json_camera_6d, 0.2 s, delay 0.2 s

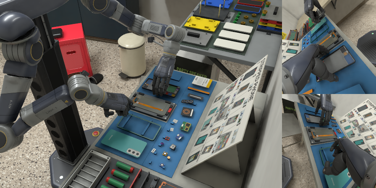R -85 76 1079, 7 67 74, 95 -27 16, 23, tips 16 20 106, 17 73 107, 6 44 74, -10 40 66, -21 39 60. L 88 -39 1239, 4 74 68, 46 -62 64, 89, tips 15 5 124, 21 -99 125, 4 -99 125, -12 -99 122, -28 -99 105. Base. Camera 834, -5 -74 -67
{"right": {"position": [-0.085, 0.076, 1.079], "rotation": [-0.306, -0.693, 0.653, 0.949, -0.273, 0.155], "gripper": 0.023, "thumb": [0.016, 0.020, 0.106], "index": [0.017, 0.073, 0.107], "middle": [0.006, 0.044, 0.074], "ring": [-0.010, 0.040, 0.066], "little": [-0.021, 0.039, 0.060]}, "left": {"position": [0.088, -0.039, 1.239], "rotation": [-0.887, -0.284, 0.364, 0.460, -0.615, 0.640], "gripper": 0.089, "thumb": [0.015, 0.005, 0.124], "index": [0.021, -0.099, 0.125], "middle": [0.004, -0.099, 0.125], "ring": [-0.012, -0.099, 0.122], "little": [-0.028, -0.099, 0.105]}, "base": [0.000, 0.000, 0.000]}

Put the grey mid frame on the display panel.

{"right": {"position": [-0.086, 0.076, 1.079], "rotation": [-0.306, -0.693, 0.653, 0.949, -0.273, 0.155], "gripper": 0.022, "thumb": [0.016, 0.020, 0.106], "index": [0.016, 0.073, 0.108], "middle": [0.006, 0.044, 0.075], "ring": [-0.010, 0.040, 0.066], "little": [-0.021, 0.038, 0.060]}, "left": {"position": [0.088, -0.035, 1.243], "rotation": [-0.887, -0.282, 0.365, 0.459, -0.616, 0.641], "gripper": 0.090, "thumb": [0.015, 0.005, 0.124], "index": [0.021, -0.099, 0.125], "middle": [0.004, -0.099, 0.125], "ring": [-0.012, -0.099, 0.122], "little": [-0.028, -0.099, 0.105]}, "base": [0.000, 0.000, 0.000]}
